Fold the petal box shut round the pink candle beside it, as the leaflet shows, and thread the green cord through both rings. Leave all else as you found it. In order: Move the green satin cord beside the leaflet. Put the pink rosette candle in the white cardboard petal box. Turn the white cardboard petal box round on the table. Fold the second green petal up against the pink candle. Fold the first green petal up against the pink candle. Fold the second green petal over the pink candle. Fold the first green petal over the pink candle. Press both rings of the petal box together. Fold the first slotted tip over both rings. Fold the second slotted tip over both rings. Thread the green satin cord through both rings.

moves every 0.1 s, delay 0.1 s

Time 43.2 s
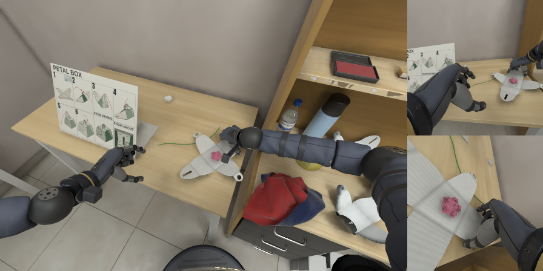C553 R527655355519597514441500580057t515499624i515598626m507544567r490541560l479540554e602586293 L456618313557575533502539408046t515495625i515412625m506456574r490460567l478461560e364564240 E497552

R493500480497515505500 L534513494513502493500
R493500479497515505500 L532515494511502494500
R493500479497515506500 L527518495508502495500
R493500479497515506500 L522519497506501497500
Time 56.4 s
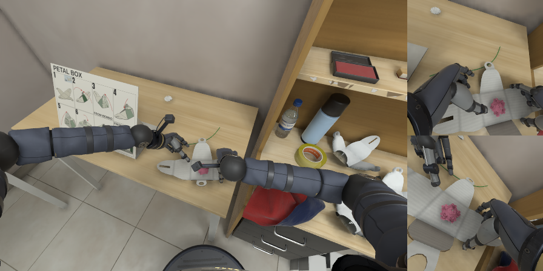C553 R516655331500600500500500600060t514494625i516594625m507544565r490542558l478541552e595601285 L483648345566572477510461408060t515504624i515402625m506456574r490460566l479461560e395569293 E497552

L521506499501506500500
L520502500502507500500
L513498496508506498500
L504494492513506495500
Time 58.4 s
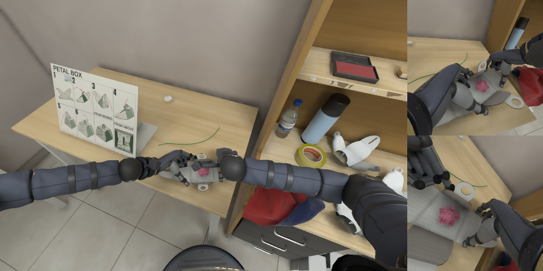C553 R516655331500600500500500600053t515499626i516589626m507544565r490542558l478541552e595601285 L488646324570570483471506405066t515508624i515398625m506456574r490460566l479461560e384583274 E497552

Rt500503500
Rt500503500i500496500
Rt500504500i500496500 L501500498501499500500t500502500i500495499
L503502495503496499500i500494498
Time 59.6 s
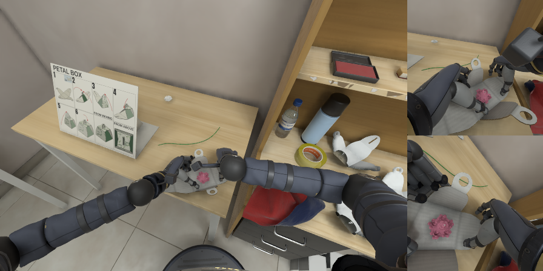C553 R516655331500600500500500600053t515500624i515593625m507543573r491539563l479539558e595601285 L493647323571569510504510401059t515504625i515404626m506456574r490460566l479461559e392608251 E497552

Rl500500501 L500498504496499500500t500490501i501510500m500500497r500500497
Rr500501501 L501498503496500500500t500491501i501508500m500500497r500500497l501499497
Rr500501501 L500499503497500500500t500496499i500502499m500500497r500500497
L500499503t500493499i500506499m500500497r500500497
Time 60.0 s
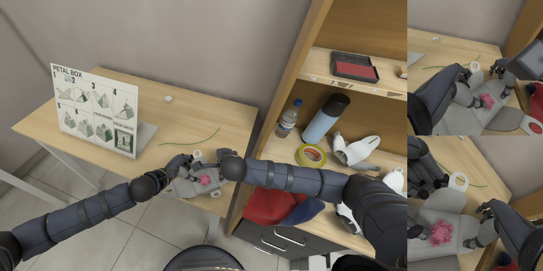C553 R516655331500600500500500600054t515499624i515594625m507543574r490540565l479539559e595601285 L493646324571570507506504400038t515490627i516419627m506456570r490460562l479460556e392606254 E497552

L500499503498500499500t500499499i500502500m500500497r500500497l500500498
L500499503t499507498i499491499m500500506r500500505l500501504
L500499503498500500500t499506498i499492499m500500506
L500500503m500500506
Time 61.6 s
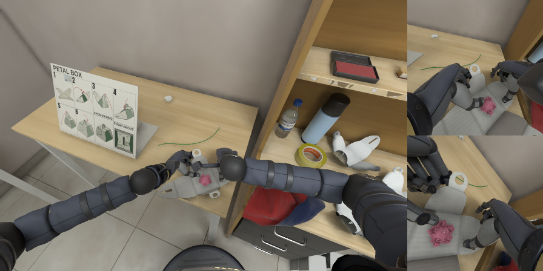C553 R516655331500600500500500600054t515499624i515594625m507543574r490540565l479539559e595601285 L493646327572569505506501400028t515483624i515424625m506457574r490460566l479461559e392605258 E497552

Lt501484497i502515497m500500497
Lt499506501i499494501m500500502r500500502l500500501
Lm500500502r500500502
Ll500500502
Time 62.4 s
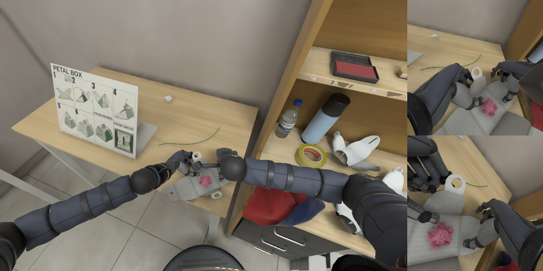C553 R516655331500600500500500600054t515499624i515594625m507543574r490540565l479539559e595601285 L493646328572569505506501400027t515482624i515424626m506457574r491460566l479461559e392605258 E497552

L495502503497503500500t500501500i500499500
Rt500500501 L489503508494505500500
L487503509493505500500t500504500i500496500m500499500
R500500500 L491502503493504501500t500502500i500499500m500500499
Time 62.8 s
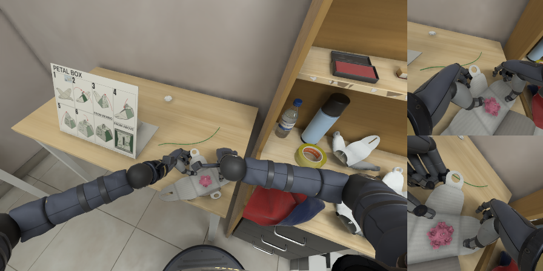C553 R516655331500600500500500600054t515499625i515594625m507543574r490540565l479539559e595601285 L489647330572569496501494400029t515483625i515423626m506457575r491460566l479461560e389599263 E497552

R502489499500500501500 L493501499494504501500t500505500i500495500m500500499
R504475498501500503500t500500499 L494501498494503501500t500502500i500499500
R507475494502500508500 L495501498496502501500t500506500i500494500
R509484488503500514500 L498500498498501500500t500502500i500498500
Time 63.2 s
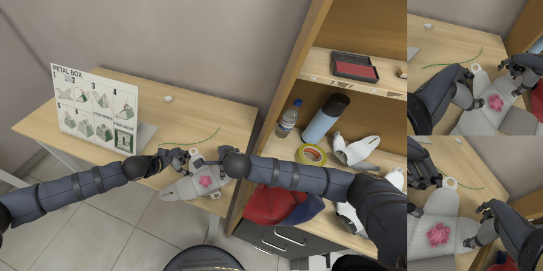C553 R518647330495600501500499600054t515500624i515594625m507543574r490540565l479539559e599599284 L487648329571570488497486401035t514487625i515419626m506457574r491460566l479461560e386593267 E497552

R510492484504500517500 L500500497499500500500t500506500i500493500
R510496484504501518500 L501499496t501502500i500498500
R509500484504501518500 L500500496500499500500t501507500i500494500
R508501484504500518500 L500500497501499500500t500504500i500497500
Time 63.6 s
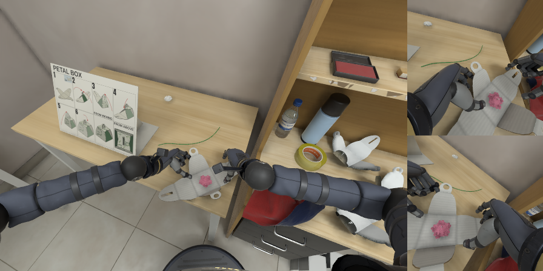C553 R521645324470595507502493600054t515499624i515594625m507543574r490540565l479539559e612596271 L487648327571569487497485401042t515492625i515414626m506457574r491460566l479461560e386593267 E497552

R507502484504500517500e524490471 L500500497501499500500t500507500i500494500
R505502484504500517500 L500500496501498500500t500504500
R502504484504500518500 L500500496t500506500i500494500
R498506484504501518500 L500500496
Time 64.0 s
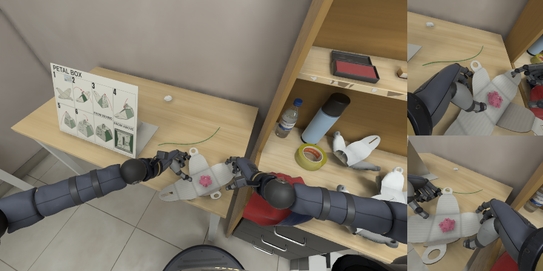C553 R522645317447584512504488599054t515499624i515594625m507543574r490540565l479539559e621593259 L487648326571570490499487401052t515499625i515407626m506457574r491460566l479461560e386595264 E497552

R492506484503501515500
R487506485502500512500
R483504489502500508500
R482502492
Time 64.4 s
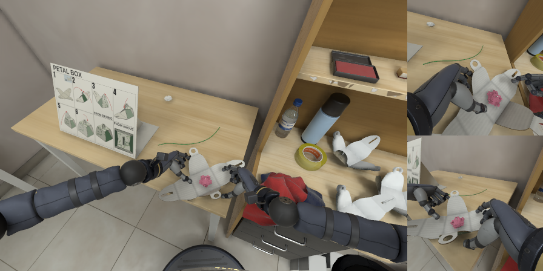C553 R517647311433572515507486599054t515499624i515594625m507543574r490540565l479539559e620598249 L487648326571570490499487401056t515502625i515405626m506457574r491460566l479461560e386595264 E497552

R488499496
R495499498
L501500500
hold
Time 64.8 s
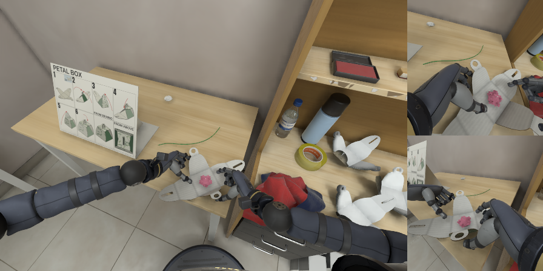C553 R513647310432572516507485599054t515499624i515594625m507543574r490540565l479539559e618601249 L487648326571570490499487401056t515502625i515405626m506457574r491460566l479461560e386595264 E497552

hold
hold
R497499508497500500500t500499500i500501500 L503500495501501499500t500498500i500501500
R494497515494500501500 L506499491503503499500t500493501i500506501m500500497r500500498l500499498
R494497515494500501500 L505498493504502500500t500498500i500501500m500500499r499500500l501500500
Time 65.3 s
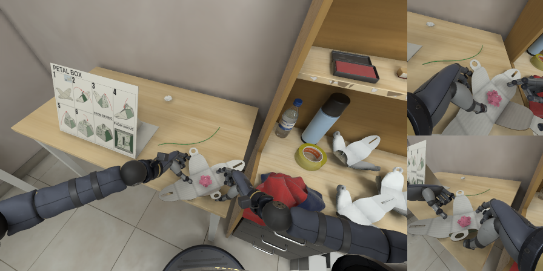C553 R512647312432572514507488599055t515499624i515594625m507543574r490540565l479539559e617601253 L488648324571569490498488401055t515501625i515405626m506457574r491460566l479461559e386596263 E497552

R496498511495500501500e498496517 L502497496505500500500t500503499i500497499m500500501
R496498510496500501500 L501497496506500499500t500505499m500500502l500500501
R496498510496500500500 L501498495506500499500t500505500r500500501
R495498511496500500500 L501498496505499500500i500498500
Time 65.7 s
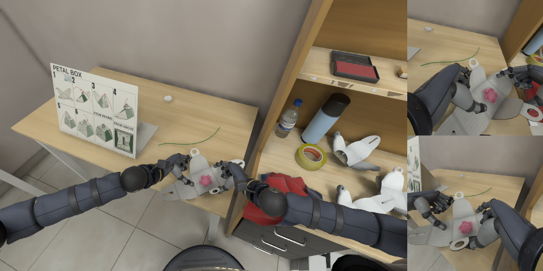C553 R510646317431572509507495600055t515498624i515595625m507543574r490540565l479539559e615600259 L489647322572570494496496400057t515502624i515404625m506457574r490460566l479461559e386599258 E497552

R494498513497500500500 L502498495505499500500t500502500i500498500
R494499513498500500500 L503498495504499499500
R494499513 L503498495503499499500t500502500i500499500
R494499512 L502499495502499500500e501503495
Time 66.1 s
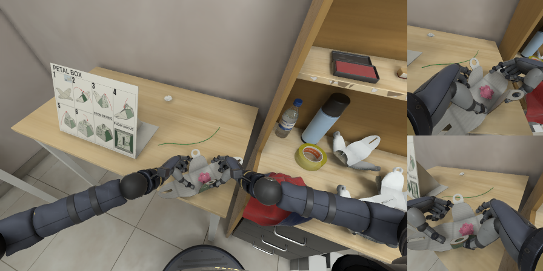C553 R508645322431572506508499600056t515498624i515595625m507543574r490540565l479539559e613600264 L490646320572569500498502400061t515504624i514401625m506457574r490460566l478461559e387602254 E497552

R495500511 L502500495
R498500507 Li501500501
Rt500501501
R500500500 L501499499
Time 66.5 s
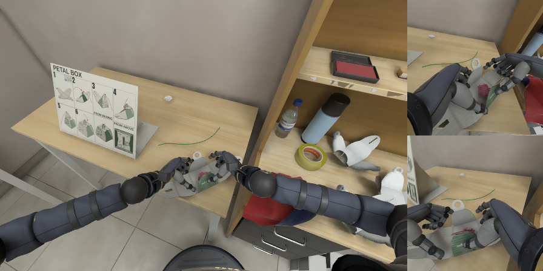C553 R506645326431572506507499600056t515498624i515595625m507543574r490540565l479539559e611600267 L490646319572570501499503400063t515506625i515399625m506457574r490460566l478461559e387602253 E497552

hold
Li500502500
R500500500
L501500500500497500500t500499500i500501500
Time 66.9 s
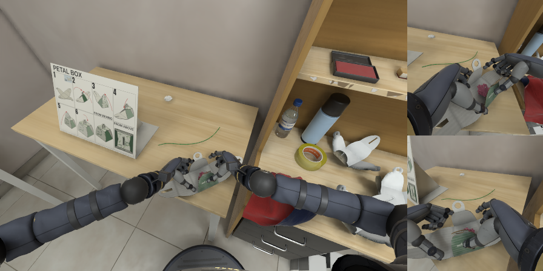C553 R506645326431572506508499600055t515498625i515595625m507543574r490540565l479539559e611601267 L491646319572570501499503400062t515506625i515401626m506457574r490460566l478461559e387602253 E497552

L504500500499490500500t500495501i500504501m500500499r500500499
Rt500500499 L508500500498484500500t500489501i500510502m500500497r500500497l501500497
L509500501499481500500t500484502i500516503
L508500502500481500500t500490501i500510502m500500497r500500497
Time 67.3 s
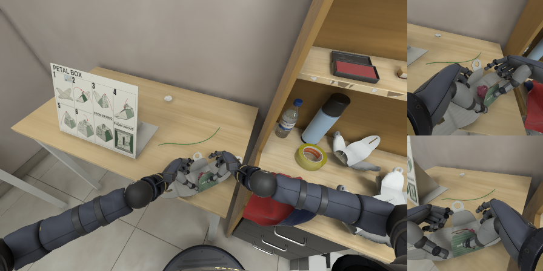C553 R506645326431572506508499600055t515498624i515595625m507543574r490540565l479539559e611601267 L493646320571570511515501401053t515499626i515407627m506456573r490460564l479461558e395611246 E497552

L507500502500483500500t501491501i501510501m500500497r500500497l501499498e528522484
L505500502500486500500t501493500i501507500m500500497l501499498e523516490
L502500503500492500500t500493500m500500497r500500497l500500498
L500500503500497500500i500504499m500500497r500500497l500500498
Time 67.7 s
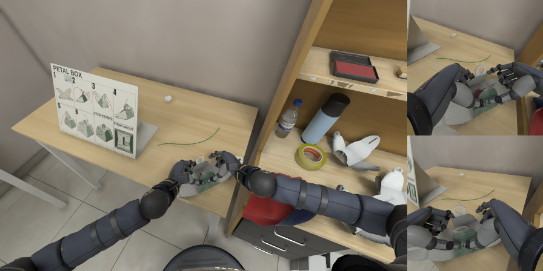C553 R506645326431572506508499600055t515498624i515595625m507543574r490540565l479539559e611601267 L495646321567569527536501407036t516489627i516419628m506456569r490460561l479460555e404618242 E497552

L500500502500499500500t500496499i500503499m500500497l500500498
R501500499 L500500500t500496499i500503499m500500497r500499497l500499498
R504500496 Lt500493498i500507498m500500497l500499498
R509499496t500508500i500493500 Lt500481496i500519495l500499498
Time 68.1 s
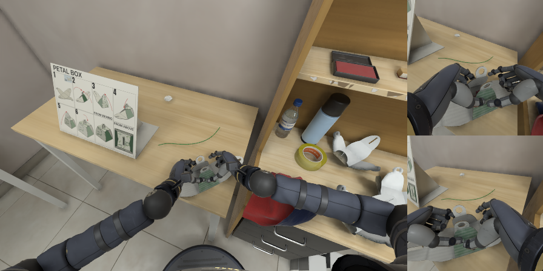C553 R507645325431572506508499600055t515498624i515595625m507543574r490540565l479539559e612600266 L495646322566569528538501407030t516484626i516422627m506456565r490460558l478459553e404619242 E497552

R520494501t500514500i500486500 Lt500489498i500511498m500499498r500499499
R529489508499499500500t500514500i500487500e522474499 Lt500495499i500504499m500499501r500498500l500500501
R532486511500497500500t500513500i500487500e524466503 Lt499500500i500499500m500500502r500499502
R531485510500494499500t500512500i500487500e523463504 Lm500500503l501501503
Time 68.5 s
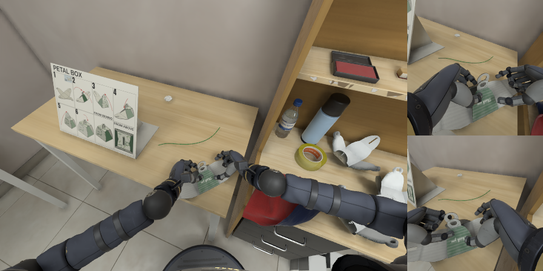C553 R516642327431572505507500600036t515511624i515582625m507543574r490540565l479539559e620591265 L495646322566569528538501407013t516473624i516433625m506456564r490458557l478459552e404619242 E497552

R530483509499491497500t500510500i500488500 Lt500501500i500500501m500501503r500501503
R526483508499490497500t500509500i500488500 Li500499501m500500503r500501503l501501503
R516489505t500508500i500489500 Lm500500503r500501503
Rt500509500i500496500 Lm500500503l500500502
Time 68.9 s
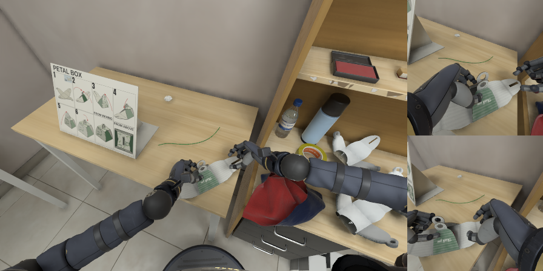C553 R527636330433574496495500600017t515523624i515567625m507543574r490540565l479539559e627576267 L495646322566569528538501407015t516474624i516432625m506456568r490459561l479460555e404619242 E497552

Rt500505500i500498500 Lm500500503r500500502l500500502
Ri501495499m500500499
Rt500502500i500497500m499500500 Lm500500502r500500502
Rt500503499i500497499
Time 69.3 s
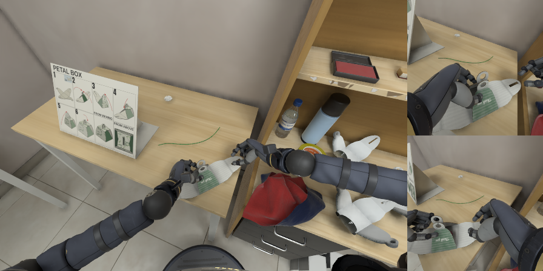C553 R528635330433574496494500600008t515529624i516561625m507543574r490540565l479539559e627576267 L495646322566569528538501407015t516474624i516431625m506456571r490459563l479460557e404619242 E497552

Rt500501500i500501500 Lt499500501l500501501
Rt500503499i500497499 L500500502500502500500t499501501i499499500m500500501
Rt501508498i501491498m500500497r500501498l500500498 L499500504500504500500t499503501i499497500m500500502r500500501l500500501
Rt501515495i502485495r500500497 L499500508500507500500t500505500i500496500r500500502l500500501
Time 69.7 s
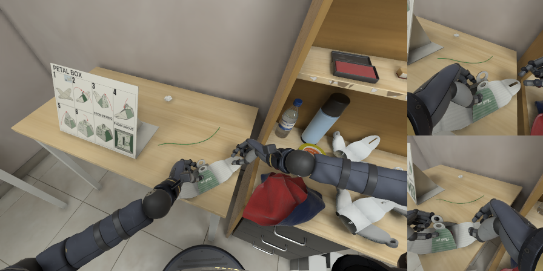C553 R528636330433574496494500600002t515533623i516558624m506543574r490540565l479539559e627576267 L495646322567569526535501406017t515475625i515430625m506457572r490459564l478461558e403618243 E497552

Rt500498501i499504501m500500501r500500501l500500501 L499500511500511500500i500497500m500500502
Rt499494503m500500502 L498500513500514500500t500503500i500498500
L498500514499515500500
Rt500497501 L498499515499515500500
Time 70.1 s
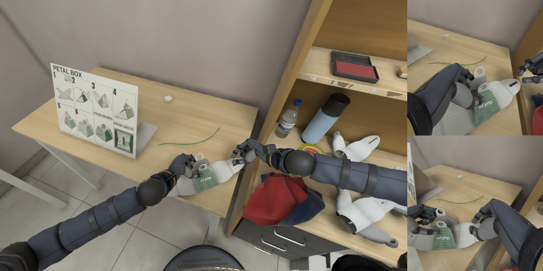C553 R528636330433574496494500600004t515533624i516560625m506543574r491540566l479539560e627576267 L495646327571570513517501402024t515480625i515427625m506457574r490459566l478461559e397611252 E497552

L498499515500514500500i500501500
L499500513500513500500
L499500510500511500500t500499499i500501500
L499500508500508500500
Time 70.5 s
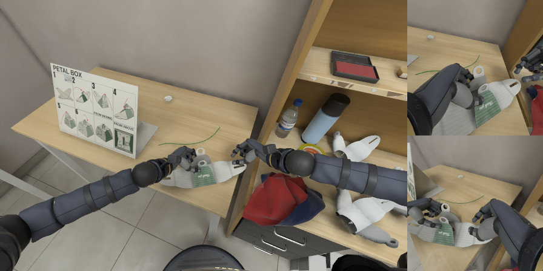C553 R528636330433574496494500600004t515532624i516561625m506543574r490540566l479539560e627576267 L494646332572570499499501400024t515481625i515427626m506457574r490459566l478461559e392602264 E497552

L499499505500505500500
L500499502t500499500
L500500500500501500500
Lt500498500
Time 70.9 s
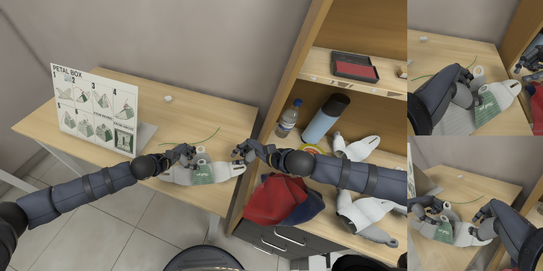C553 R528636330433574496494500600004t515532624i516561625m506543574r490540566l479539560e627576267 L494646333572570496494501400023t515480624i515427626m506457574r490459566l478461559e392599267 E497552

hold
Lt499500500i500499500
L500500499500499500500
L500500498t500501501
L500501496499498500500
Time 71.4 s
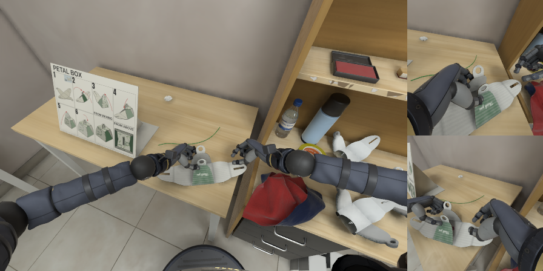C553 R528636330433574496494500600004t515532624i516561625m506543574r490540566l479539560e627576267 L494646333572569496494501400023t515480624i515426626m506457574r490459566l478461559e392600266 E497552

L500501495499497500500t500501500
L501501493500496500500
L501501493500496500500
L501502493500496500500
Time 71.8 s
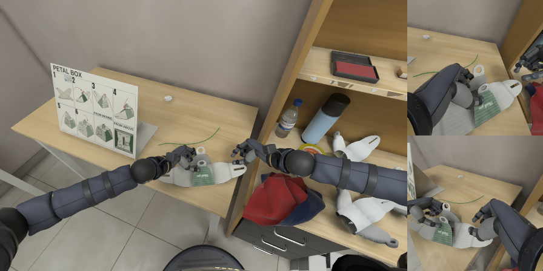C553 R528636330433574496494500600004t515532624i516561625m506543574r490540566l479539560e627576267 L494646331572569499499500400025t515481624i515425626m506457574r490459566l478461559e392603262 E497552

L501502493500496500500
L501502493500496500500
L500502493500496500500e502506491
L500502494500496500500
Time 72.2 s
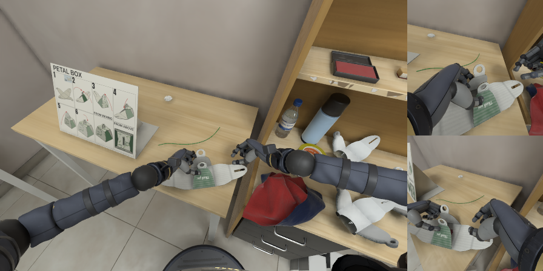C553 R528636330433574496494500600004t515532624i516561625m506543574r490540566l479539560e627576267 L494647328572570503505500400025t515481624i515425626m506457574r490459566l478461559e394606258 E497552

L500502494500496500500
L500502495500497500500
L500502495501498500500
hold
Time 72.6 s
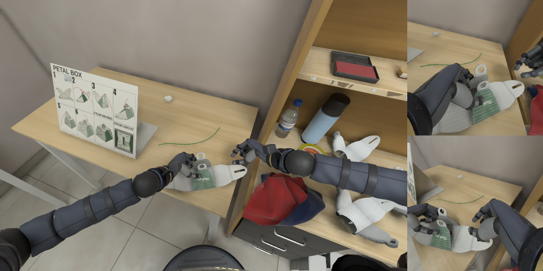C553 R528636330433574496494500600004t515532624i516561625m506543574r490540566l479539560e627576267 L494648326572570507510500400025t515481624i515425626m506457574r490459566l478461559e395609254 E497552

hold
Li500501499
hold
R499500499t500496500i499505500
R491507496501498494500t500488500i499513500
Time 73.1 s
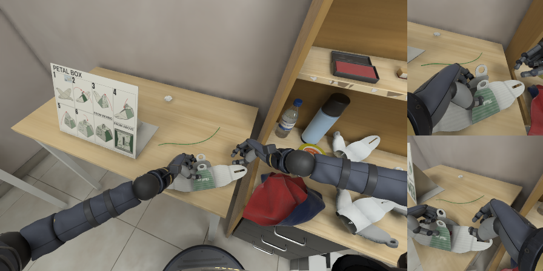C553 R528636330433574496494500600005t515532624i515561625m506543574r490540566l479539560e627577267 L494648326572569508510500401025t515481624i515426625m506457574r490459566l478461559e395609253 E497552

R482514492502495487500t500487500i500514500 Lt500497500i500502500
R477518490502494484500 L500500500t500493499i500506500m500500498r500500498l501500499
R477519489502495484500t500495500 Lt501489498i501510499m500500497r500500497l501500497
R478520490501496486500 Lt500491498i501507499m500500497
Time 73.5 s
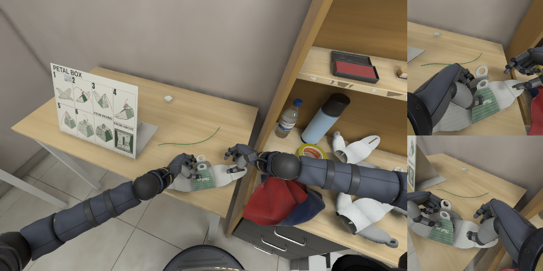C553 R520643326450586494487499599025t515519624i515575625m506543574r490540566l479539560e620583274 L494648325572569508510500401019t516477624i515429625m506457573r490459564l479461558e395609253 E497552

R481520492501497489500e479516517 Lt499497500i500502500m500500497r500500497
R486520495501498494500 Lm500500497r500500497l500500498
R490518497 Lt499501501m500500497l500499498
R494516498 Lr499499498l500499499
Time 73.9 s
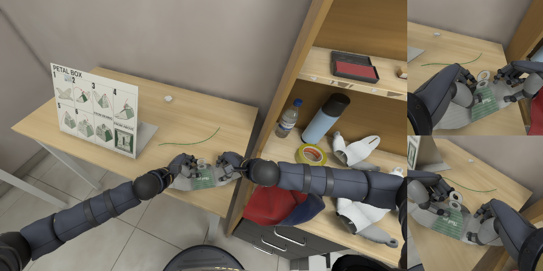C553 R514652323459591493484500599026t515518624i515575625m506543574r490540566l479539560e613590278 L494648326572569508510501401015t516474624i515431625m507457569r491460561l479461555e395609253 E497552

R498512500500500500500 Lr499499500
R499509500 Lm500500501r500500501l500500501
R500507500 Lm500500502r500500502l500500502
R500506499 Lt499501500m500500503r500500502
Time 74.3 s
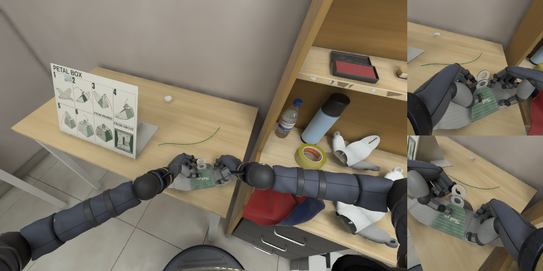C553 R513655324459591493484500599026t515518624i515575625m506543574r490540566l479539560e611592278 L494648326571570508510501401015t516474624i515431625m507457569r490459561l479460555e395609254 E497552

Li500500501r500500502l500500502
Lm500500502
hold
Li500501499r500500501l501501501
